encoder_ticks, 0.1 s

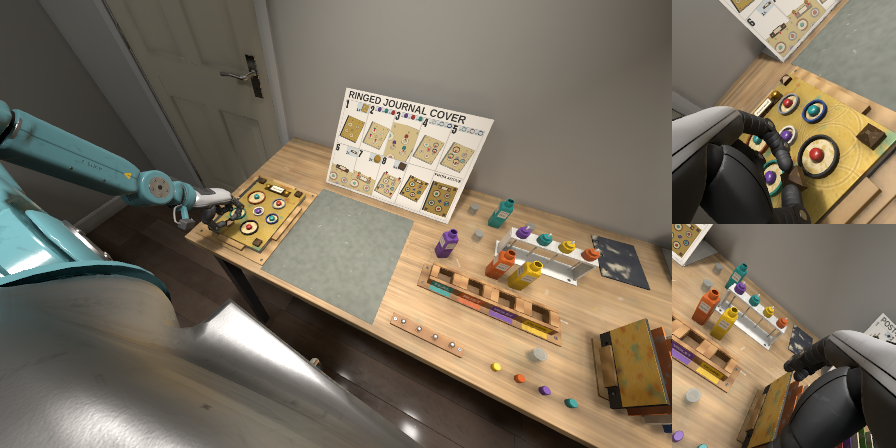R joints 18 53 -3 140 45 -98 39, 400 -304 229, 0 0 -100, 100 0 0, 96, tips 15 -12 123, 21 106 124, 4 106 125. L joints 3 106 -57 107 -53 -9 152, 315 532 66, 0 0 -100, -100 -2 0, 6, tips 18 -31 107, 25 -61 109, 6 -45 63. Torso joints 349. Base. Head 34 51. Camera 117 43 597, 52 35 -78, 56 -83 0
2257,2650,2013,3635,2566,939,2495,96,15,-12,123,21,106,124,4,106,125,2084,3251,1396,3270,1449,1943,3774,6,18,-31,107,25,-61,109,6,-45,63,349,0,0,2048,2435,2628

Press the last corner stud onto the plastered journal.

2256,2650,2011,3635,2563,940,2495,96,15,-12,123,21,106,124,4,106,125,2276,3215,1233,3192,1418,1995,3811,0,20,-46,98,21,-45,99,6,-45,64,350,0,0,2048,2435,2628
